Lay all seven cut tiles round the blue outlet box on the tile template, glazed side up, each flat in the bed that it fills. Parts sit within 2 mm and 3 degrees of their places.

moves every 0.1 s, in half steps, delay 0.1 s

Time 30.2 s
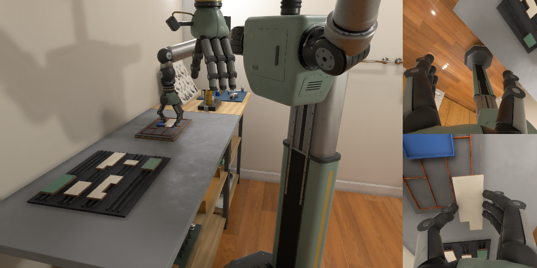C520 R456612605503600499597497477045t500469645i523532647m500532647r477531647e513519644 L498529422500600499458500591126t500576645i523426647m500426647r477426647e571448400

R521496618e543450506
R522498620
R521502614
R518514596
R515528574
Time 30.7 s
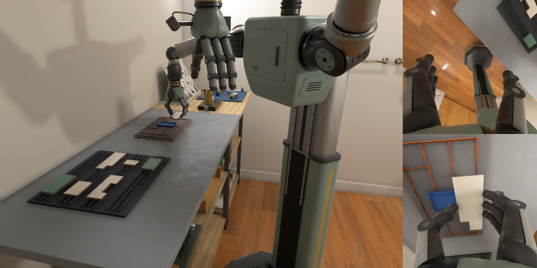C520 R462613638503600498597497476045t500469645i523532647m500532647r477531647e525509646 L498529422500600499458500591126t500576645i523426647m500426647r477426647e571449400

R512534542
R506530515
R502516501
R503504497
hold
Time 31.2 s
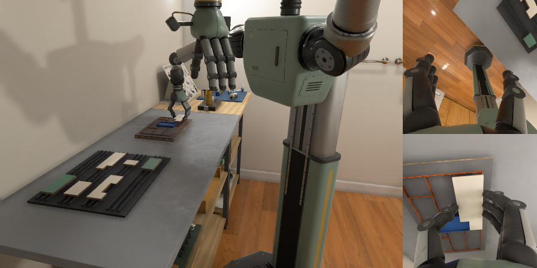C520 R463620649503600499597497476045t500469645i523532647m500532647r477531647e524509646 L497529422500600499458500591126t500576645i523426647m500426647r477426647e571449400

hold
hold
hold
hold
R503496495
hold
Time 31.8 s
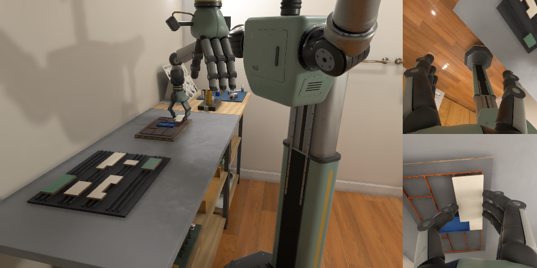C520 R463621649503600499597497476045t500469645i523532647m500532647r477531647e524509646 L497529422500600499458500591126t500576645i523426647m500426647r477426647e571449400

hold
R502498500
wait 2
R502500501502500500500
R503504503
R502506501
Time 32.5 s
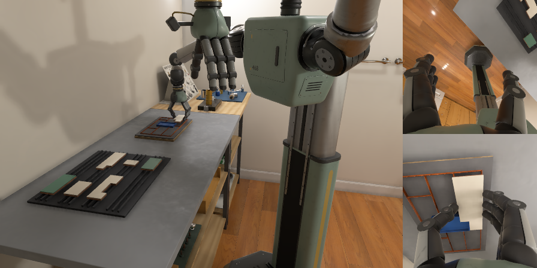C520 R463621649503600499597497476045t500469645i523532647m500532647r477531647e524509646 L498529422500600499458500591126t500576645i523426647m500426647r477426647e571449400

R502508500
R504508499
R504508499t500506499i500496499m500497499r500497500
R502506500t500499500i500499500m500499500r500499500
R502504500i500501500m500501500r500501500
